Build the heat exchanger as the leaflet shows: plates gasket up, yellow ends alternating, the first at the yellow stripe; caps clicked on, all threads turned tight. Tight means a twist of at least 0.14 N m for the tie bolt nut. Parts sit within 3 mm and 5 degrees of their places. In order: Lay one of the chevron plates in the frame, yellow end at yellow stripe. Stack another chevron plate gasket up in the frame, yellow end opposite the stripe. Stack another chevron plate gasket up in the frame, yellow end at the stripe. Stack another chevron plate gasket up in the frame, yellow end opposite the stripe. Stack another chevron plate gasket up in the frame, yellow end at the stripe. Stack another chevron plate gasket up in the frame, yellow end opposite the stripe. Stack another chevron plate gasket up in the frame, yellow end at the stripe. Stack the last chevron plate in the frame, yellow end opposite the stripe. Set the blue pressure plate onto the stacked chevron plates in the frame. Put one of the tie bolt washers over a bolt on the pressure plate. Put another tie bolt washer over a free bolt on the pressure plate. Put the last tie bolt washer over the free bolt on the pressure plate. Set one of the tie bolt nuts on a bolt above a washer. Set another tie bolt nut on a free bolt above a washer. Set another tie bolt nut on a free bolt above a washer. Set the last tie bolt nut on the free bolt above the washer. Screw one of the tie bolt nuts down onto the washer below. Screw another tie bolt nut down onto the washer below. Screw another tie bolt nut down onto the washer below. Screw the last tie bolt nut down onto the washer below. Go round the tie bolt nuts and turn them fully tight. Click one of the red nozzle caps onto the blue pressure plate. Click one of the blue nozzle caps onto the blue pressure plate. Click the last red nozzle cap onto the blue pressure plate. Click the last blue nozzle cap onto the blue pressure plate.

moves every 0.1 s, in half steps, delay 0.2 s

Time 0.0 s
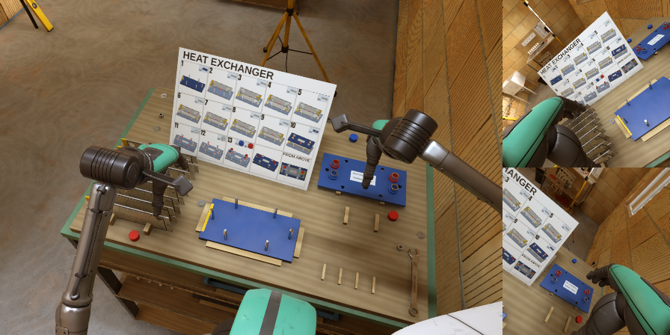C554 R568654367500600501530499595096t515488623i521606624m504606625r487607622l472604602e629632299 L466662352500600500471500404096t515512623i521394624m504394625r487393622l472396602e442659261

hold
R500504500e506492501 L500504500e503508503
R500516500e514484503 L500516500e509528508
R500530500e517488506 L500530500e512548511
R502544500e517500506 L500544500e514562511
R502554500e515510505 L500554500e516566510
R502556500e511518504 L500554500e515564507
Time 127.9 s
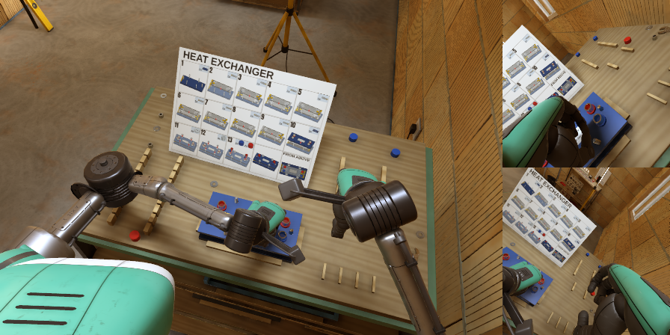C554 R543642328500600501525499597018t516524607i517570608m506544574r490540566l478539560e571651250 L519702344500600501449501414000t518460606i519449608m506457570r490459562l479460556e432673363

R508506502500502500500 L494496509500502498500t500499499i500500499
R519518508500506500500 L483490523500504498500t500507500i499492500m500500502r500500502l500501501
R537538516500512500500 L466486546500508500500t499514500i498483500m500501504l501502503
R560560525500518500500 L446484570500512500500t500515501i498482500l500501504
R577578531500522500500 L429484591498514500500t499511502m500501503r500500502l500501502
R585586534500526500500 L421490600498514500500t500505500m500500502r500500502l500500502e384502518
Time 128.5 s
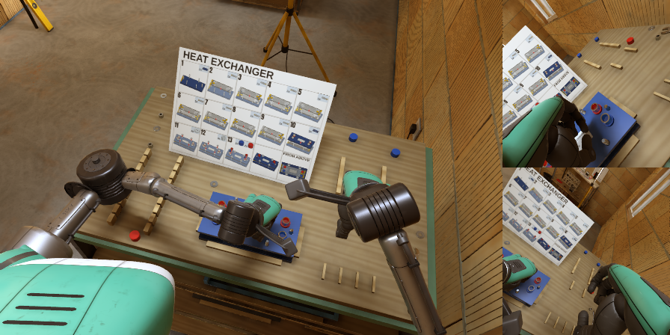C554 R547646330500600501529499596018t516524607i517570608m506544574r490540566l478539560e572653249 L516700348501600501446501416003t517466606i518441607m506456571r490459563l479461556e427673365

R589590535500526500500e505528478 L421496604500516500500e384502508
R591590536500526498500 L421504602500516500500r500500502e390504497
R591588534500528498500 L427522595500514500500r500501501
R591590534500528498500 L435546584500512500500
R591592536500528498500 L446570570500510500500
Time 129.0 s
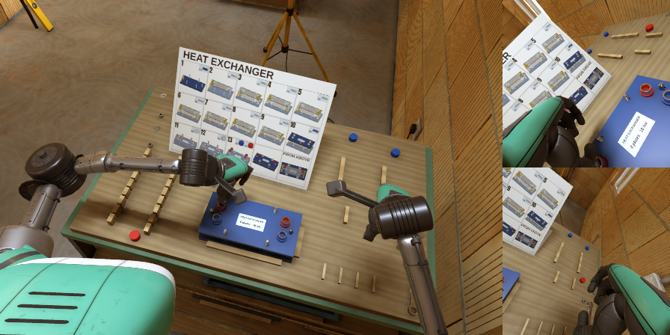C554 R572670339500600500552500586018t516524607i517570608m506544574r490540566l478539560e573662244 L495699377501600500434501425019t517477606i517429607m506457574r490459566l479461560e393674368

R590592538500528498500 L457582556502508500500
R590590538502528498500 L469574538502506500500
R591590536502526498500 L481548523
R591590536502526498500 L490524510500502500500
R591590536500528498500e491520553
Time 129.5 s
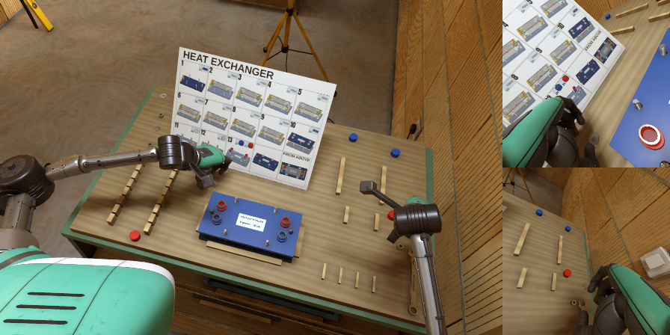C554 R594692348500600500570500572018t516524607i517570608m506544574r490540566l478539560e573668248 L484716392501600500428501430019t517477606i517429607m506457574r490460566l479461560e381680365

R587586535500528498500
R579576533502524498500
R556556524502518498500 L500498500
R526526512
hold
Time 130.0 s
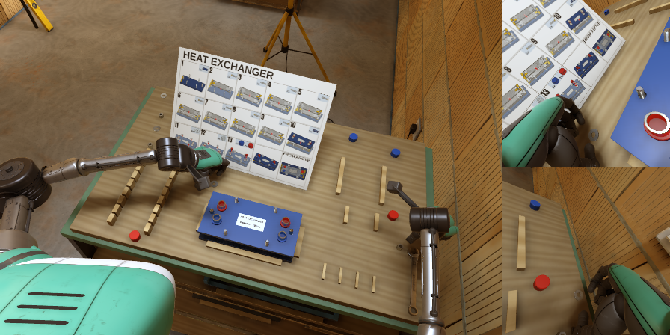C554 R617715356500600500584500554018t516524607i517570608m506544574r490540566l478539560e570674262 L483719393500600500428501431019t517477606i517429607m506457574r490460566l479461560e380681364

R498496500500500498500
hold
R500502502 L502504500
R501508504 L504508501
R501516504 L506516499
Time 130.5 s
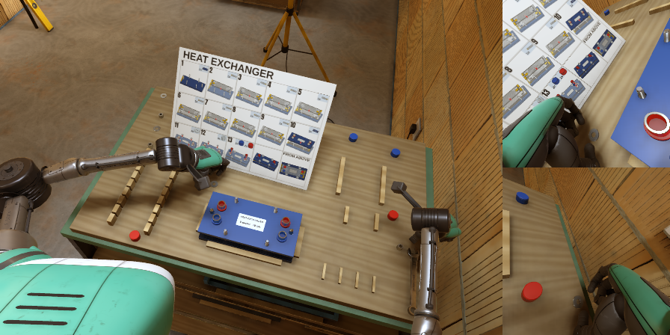C554 R620718358501600500586499550018t516524607i517570608m506544574r490540566l478539560e569675265 L483719393501600500428501431019t517477606i517429607m506457574r490460566l479461560e380681364

R499520504 L506524499
R499520504t501505500i501495500 L504526499t500495500i500505500
R500516502 L500518500
R500508500 L500510500
Ri500495500 Li500505500
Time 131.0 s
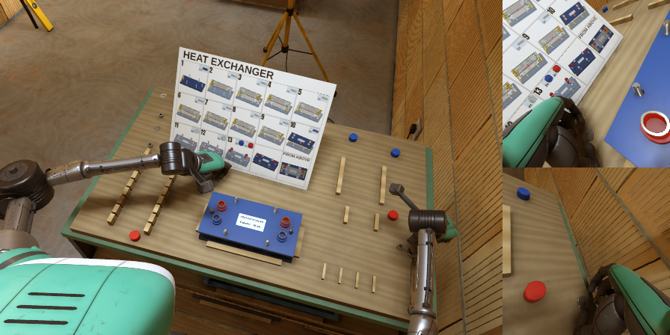C554 R620722359501600500586499550017t517524607i517569608m506544574r490540566l478539560e568676266 L484723393500600500428500431018t517476606i517430607m506457574r490460566l479461560e381683364

Rt500501500 L500502500t500499500
Rt500502500i500495500 Lt500498500i500504501
R500496500t500503500i500495500 L498498500t500497500i500504501e500492502
R500488500t500504500 L498494500t500496500i500505500
R500480500t500499499i500499499 L498484500t501496500i501505500
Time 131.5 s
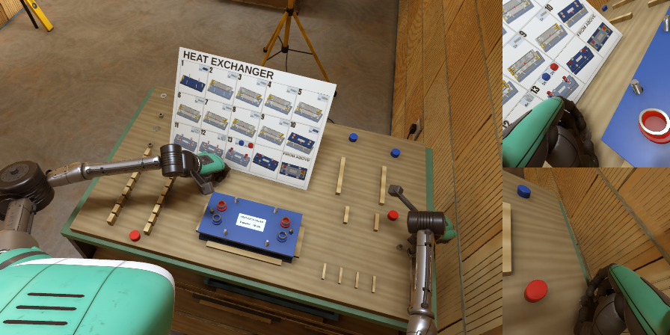C554 R620723359501600500586499550008t517530607i518562608m506543574r490540566l478539560e568677266 L485724393501600500428501431009t517471606i518437608m506457574r490460566l479461560e381683364

R500472500t501502498i501497498m500500499r500500499l501500499 L500472500t500500499i500502499
R498476500t501504497i501495497m500500497r500500497l501500497 L500472500t501497497i501504497m500500499r500500499l500500499
Rt501506497i501495497 Lt500495497i501506496m500500497r500500497l501500497
Ri501494497m500500497r500500497l501500497 Lt500494497
Rt499506497i501492497m500500497r500500497l501500497 Lm500500497r500500497l501499497
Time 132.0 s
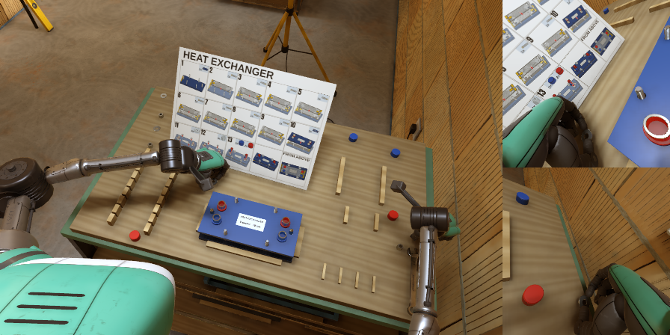C554 R620718359501600501586499550007t518530607i518561608m506544572r490540565l479539558e569675266 L484720393501600500428501431007t518470607i518439608m506457573r490460565l479461559e381681364

Rm500500497r500500497 Lm500500497r500500497l501500497
Rm500500497r500500497l500500498 L503490495m500500497
Rt500506497m500500497r500500497l500500498 L509474488500498500500m500500497r500500497l500500498
L518448475500496500500
Rm500500497r500501497l500501498 L529422459500494500500m500500497r499499497l500500498
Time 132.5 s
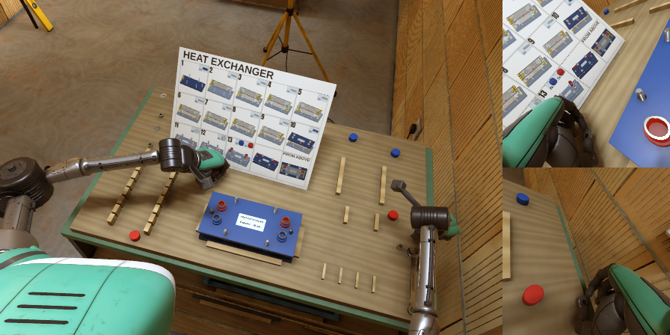C554 R620718359501600500586499550007t517531607i518561609m506544568r490540560l479539554e569675266 L485719393500600500428501431007t518469607i518438608m506457568r491460561l480461555e382681365

L543412444500492500500
L551424431500490500500m500500497l500499498e568468519
Rm500501498r499501499l500501499 L563448417500488502500e581474515
L571476405500486502500m500499498r500499499e596484510
L577494396500484500500e608492503
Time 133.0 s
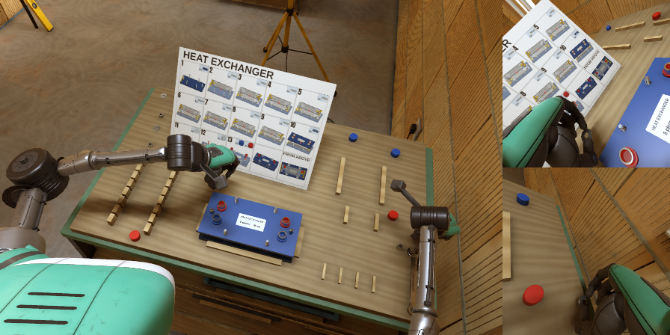C554 R620719359501600500586499550007t517531607i518561609m506544564r491541557l479540552e569675266 L494700379501600501433501426007t518469607i518438608m506457564r490459557l479460552e396674369

Rr500502499l500501499 L578504394500484500500m500498499r500499499l500499499e614494494
L575508399500484500500
L567514408500486500500
L550516427500490500500i501507496r500498499l500499500
L532512454500494500500e548490484
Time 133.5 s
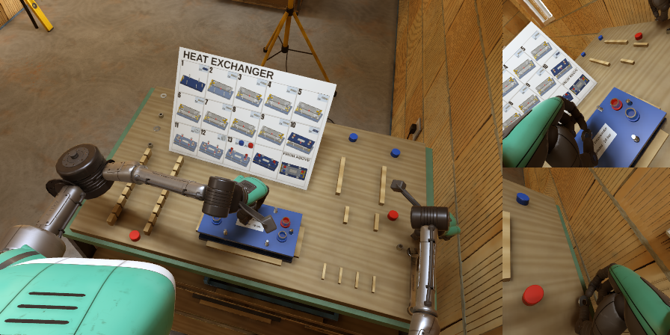C554 R620718359501600500586499550007t517531607i518561609m506545563r490543556l478542551e569675266 L513700352500600501444501417008t518469607i518438608m506455563r490458556l478459551e425673366

L517506479500496500500e522484492
hold
hold
L498500500
hold
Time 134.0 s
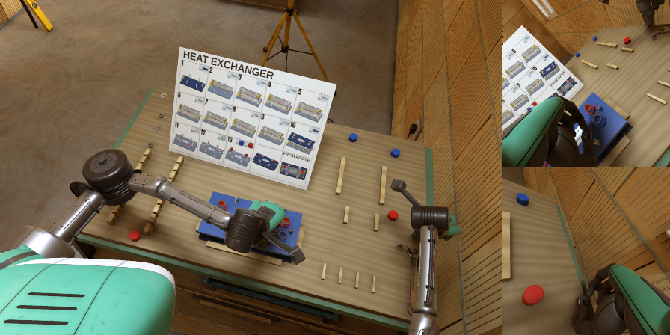C554 R620718359501600500586499550007t517531607i518561609m506545563r490543556l478542550e568675266 L519702344500600501448501414008t518469607i518438608m506454563r490457556l478458551e432671364

hold
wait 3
L498506500
L496512499
L497518497498500500500
L497522495
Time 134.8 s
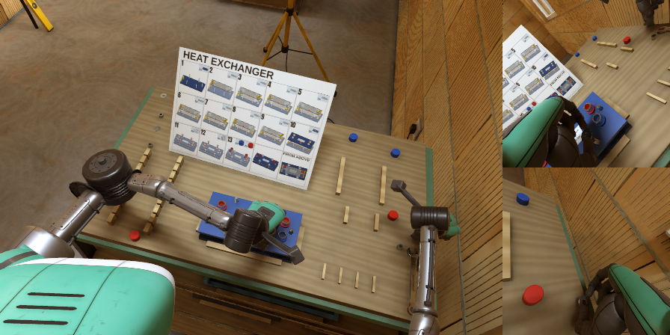C554 R620719359501600500586499550007t517531607i518561609m506545563r490543556l478542550e569675266 L519703344500600501448500415008t518469607i518438608m506454563r490457556l478458551e431672364

L497522497498500500500
L498518498
L500512500
L500506500
hold
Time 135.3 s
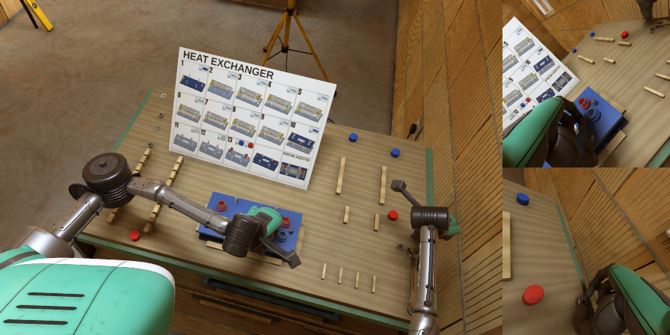C554 R620718359501600500586499550007t517531607i518561609m506545563r490543556l478542550e569675266 L519708343500600499448499415008t518469607i518438608m506454563r490457556l478458551e431675364

hold
L500504498
L500510498t499496498i501506497
Rt500505497i502492495 L498514500t500499499i501502499
L498516500t500501500i500499500
hold
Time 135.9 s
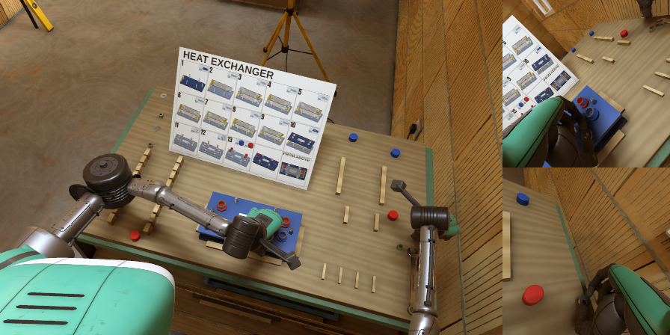C554 R620718359501600500586499550007t517531607i518561609m506545563r490543556l478542550e569675266 L519710343500600499448499415008t517469607i518438608m506454563r490457556l478458551e430676364

L500504500t500503500i499498500
L500496500t500505501i499494500m500501503r500501502l500501501
L498488500t499507500i499492499m500501506r500504504l501502505
L496474499r500501505l500501503
L490462500m500500506r500501503l501501506
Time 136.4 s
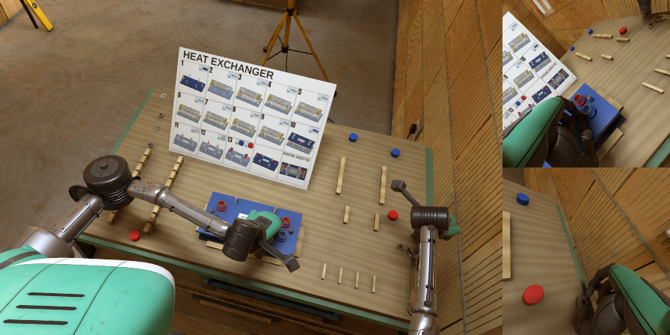C554 R620718359501600500586499550007t518531607i519561608m506545563r490543556l478542550e569675266 L519712343500600499448499415014t518473607i517434608m506455564r490457557l478459552e430676364

L465458503500502500500i500499500m500500505r500499504l501501504e473480513
L435460507m500501505e444482521
L404468516500504500500t500499500r500499503l500500502e413492524
L384478524500506500500r500500502l500500501e385500520
L374490534500506500500e363504512
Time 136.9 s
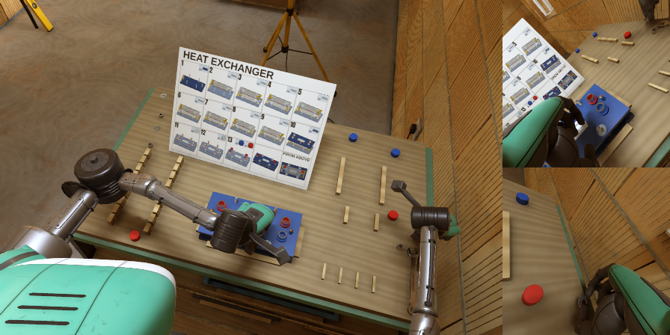C554 R620719359501600500586499550007t518531607i519561608m506545563r490543556l478542550e569675266 L511703344500600499447500415020t517477607i517429607m506456573r490459563l479461558e425673366

L374494543500506502500r500501501
L373498547500508502500r500501501
L375500547500508502500
L375500547500506502500r500501501
L379498552498506502500r500500501
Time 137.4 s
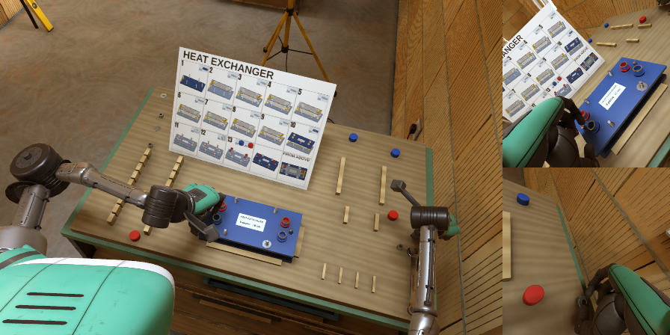C554 R620719359501600500586499550007t518531607i519561608m506545563r490543556l478542550e568675266 L480700354501600500443500418019t517477607i517429607m506457574r490459565l479461559e389674368

L385498559500506500500
L396498568500506500500
L418498587502506500500
L441498606502506500500
L458500620500506500500
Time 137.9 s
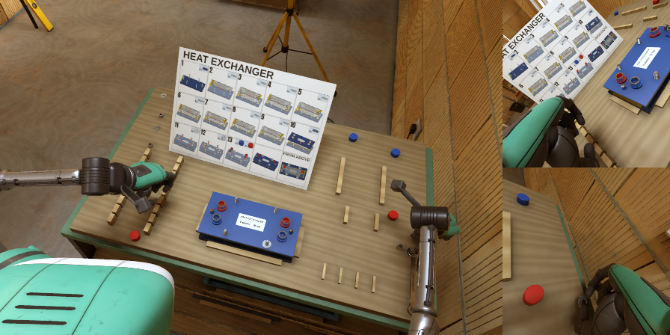C554 R620718359501600500586499550007t518531607i519561608m506545563r490543556l478542550e568675266 L448700371500600499437500422018t517476607i517429607m506457574r490460566l479461559e347666342

L467500628500506500500
L470500631502506500500
L470500629502506500500
L471504627502506500500e535512538
L476512624502506500500
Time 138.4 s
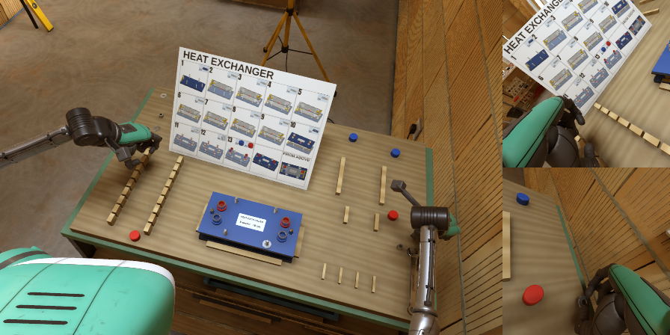C554 R620719359501600500586499550007t518531607i519561608m506545563r490543556l478542550e569675266 L439700401500600499433500426018t517476607i517429607m506457574r490460566l479461559e348667344

L484532615502506500500
L492558603502506500500
L499572590
L503572574504502501500
L504556550
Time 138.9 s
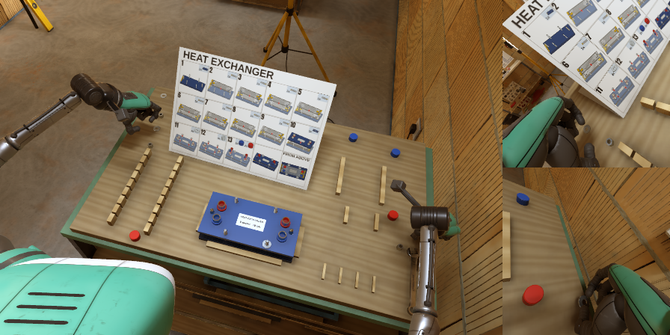C554 R620718359501600500586499550007t518531607i519561608m506545563r490543556l478542550e569675266 L434709434501600499429500430018t517476607i517429607m506457574r490460566l479461559e362674356

L504534528502502500500
L504514509
hold
hold
hold
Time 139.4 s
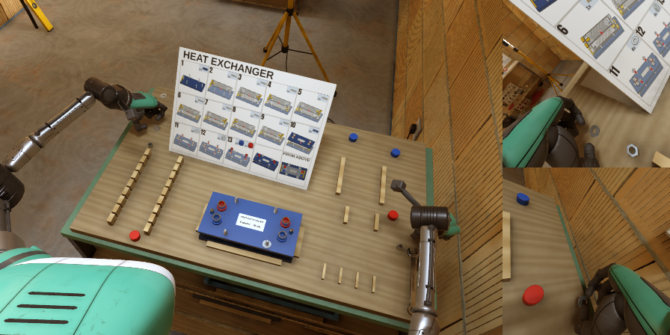C554 R620718359501600500586499550007t518531607i519561608m506545563r490543556l478542550e569675266 L435719444501600500428501431018t517476607i517429607m506457574r490460566l479461559e368677359

R482496500500496500500 L506504501
R458492503500490500500 L511510504500500502500
R425486506500482500500e510494473 L514520503
R398480509500476502500e509492467 L512524503t500497500i500503500
R378476509500472502500e508494473 L506524501t501495500i501505500
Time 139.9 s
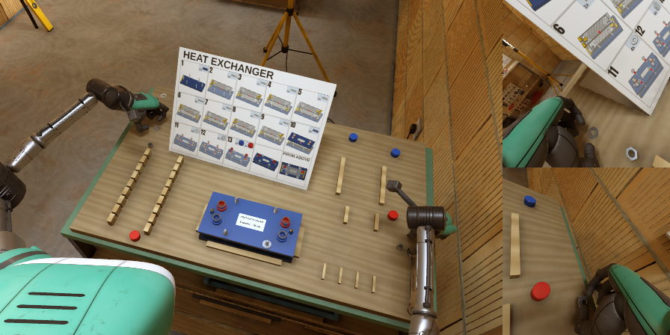C554 R614717360501600501584499555007t518531607i519561608m506545563r490543556l478542550e570675263 L437720445500600500428500431018t517476607i517429607m506457574r490460566l479461559e369678360

R371474509500470502500e504498480 L502518500
R369476511500468502500e502498492 L498512500i501505500
R369474511500468502500e500496502 Li500505500
R369476511500468502500e498496510 L500502500t500499500
R368474513500468502500e496496520 Lt500498500i500505501
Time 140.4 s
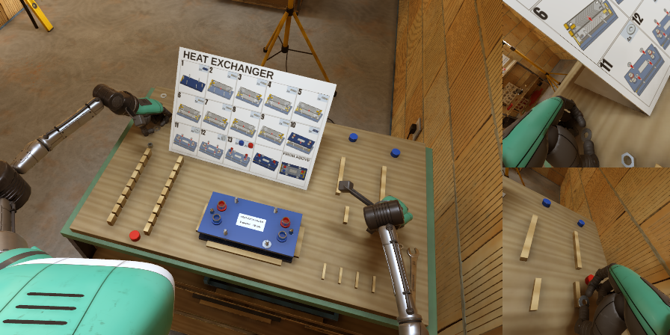C554 R582712363501600501567499575007t518531607i519561608m506545563r490543556l478542550e571674259 L438725445500600500428500431011t518472607i518435607m506457574r490460566l479461559e370679360

R368474513500468502500e495494525 L500498500t500496500
R369476511500470500500 L500492498t500497500i500502500
R371476511500470500500 L499474494t500498499i500502499r500500499
R373474512500470502500 L501452486t500496497i501505497m500500497r500500497l500500498
R388476509500472502500 L504422472500504500500t500494496i501506496
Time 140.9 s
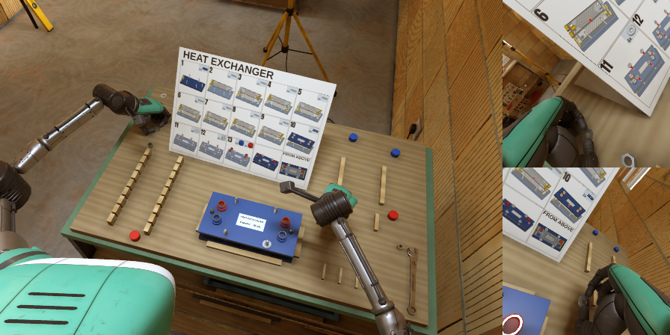C554 R548706366501600501543499590007t518531607i519561608m506545563r490543556l478542550e569673266 L438724445500600500428500431007t517470607i518439609m506457574r490460566l479461559e370678360

R409482507500478502500 L507404457500506500500t500497498i501505497m500500497r500500497l501500497
R446490503500486500500 L511396441500508500500i501504497m500500497r500500497e474468488
L513404429500508500500i501505497m500500497l501499498e469466483
L519426410498512500500t500496498i501506497m500500497r500500497l500500498
L525456395498514500500m500500497l500500498
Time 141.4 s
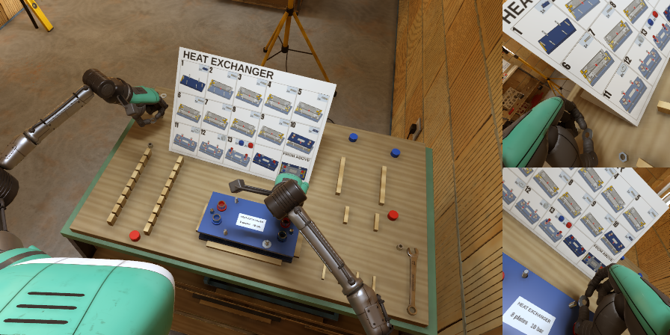C554 R525701368501600501525499597007t518531607i519561608m506545563r490543556l478542550e565673274 L439702434500600501425500434007t518469607i518438608m507457569r491460562l479460556e363671357

L529480382498516500500t500495497i501507497m500500497r500500497l500500498
L533494376498518502500m500500497l500499498
L537500373498518502500m500500497r499499498l500499498
L543500374498518500500m500499498
L558500383498518500500
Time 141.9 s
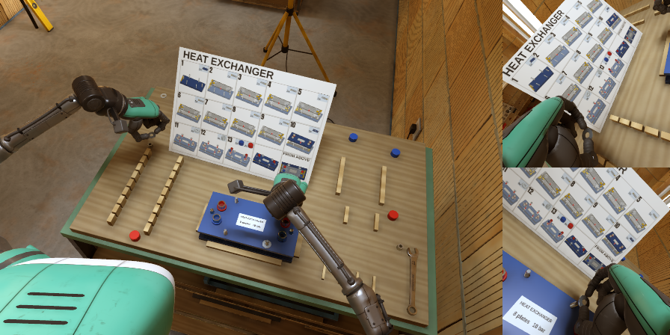C554 R525701368500600501525499597007t518531607i519561608m506545563r490543556l478542550e565673274 L445694405499600501417500445007t518469607i518438608m507456565r491460558l479460553e354668350

L574502393498518500500m500499499r500499499l500499499
L590502405498518500500e547508541
L600500413498518500500e568510553
Re500494498 L604502416498518500500r500499499e584512557
L604504416498518500500e595512553
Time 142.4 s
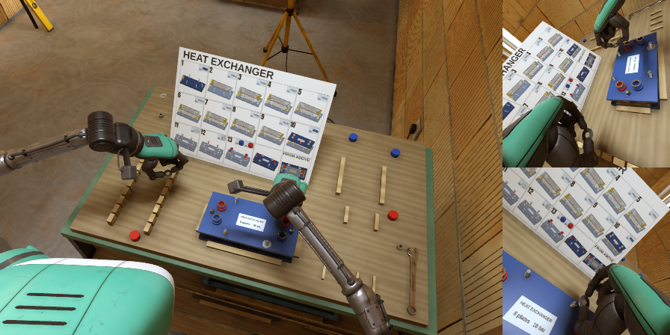C554 R525701368500600501525499597007t518531607i519561608m506545563r490543556l478542550e566673274 L463694377499600501409500458007t518469607i518438608m507455563r490458557l478458551e362670356

L601516421498516500500e599514546
L597530431500516500500e596518537
L583538444500514498500
L565540457500510498500
L536526475
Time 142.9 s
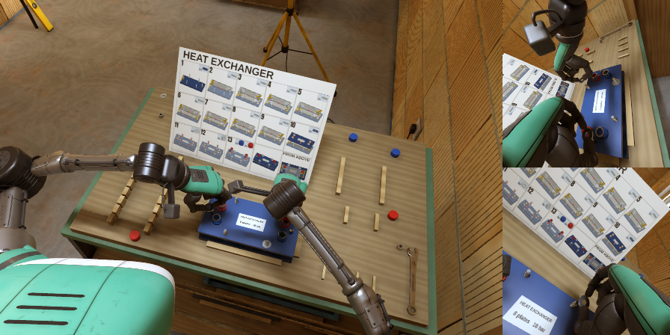C554 R525701368500600501525499597007t518531607i519561608m506545563r490543556l478542550e566672274 L489698356499600501404499473007t518469607i518438608m507455563r490458556l478458551e386674367

hold
hold
L498500502
hold
hold
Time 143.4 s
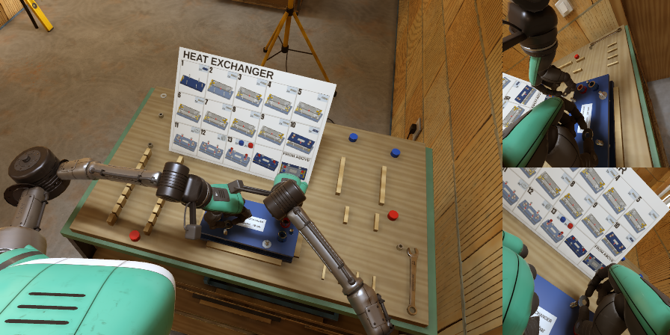C554 R525701368500600501525499597007t518531607i519561608m506545563r490543556l478542550e566672274 L495703351500600501403500476007t518469607i518438608m507455563r490458556l478458551e391676368

R500504500 L498504498
R500510502498500502500 L495510497500500502500
R500520502 L493518496
R499526504 L493522496501500504500
R498524502498500500500 L495522495
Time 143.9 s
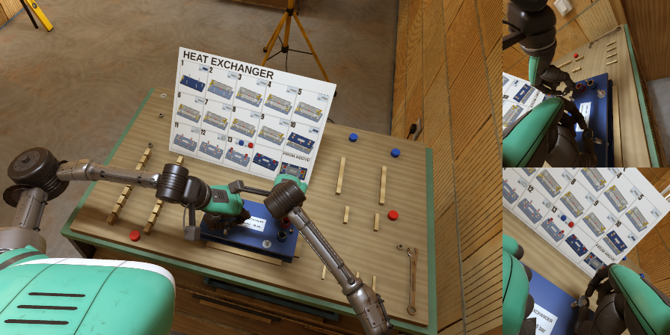C554 R525703368500600500525501597007t518531607i519561608m506545563r490543556l478542550e565673274 L494705351499600501403499476007t518469607i518438608m507455563r490458556l478458551e390677368

R500518502 L497518495
R500512500 L496512499
R500508500 L498506500
hold
hold
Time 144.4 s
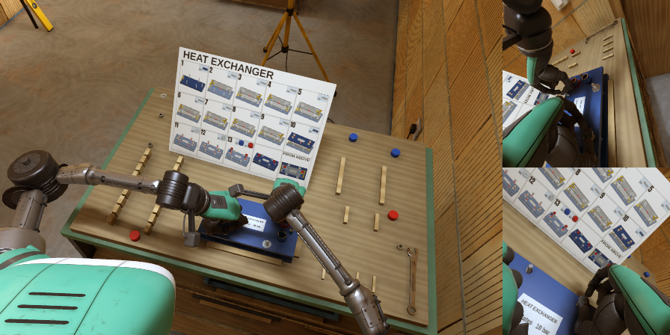C554 R525708369500600499525501597007t518531607i519561608m506545563r490543556l478542550e565675274 L493709351498600501403498476007t518469607i518438608m507455563r490458556l478458551e390678367

hold
R500504500 L500504500
R498508500t500504498i500494497 L500510500t499496498i501505498r500499500
R498514500t500501499i500498499 L500514500t500499499i501502499r500499500
R500514500t500499500i500501500 L500514500t500501500i500499500r500501500
R500510500t500498500 Lt500502500r500501500
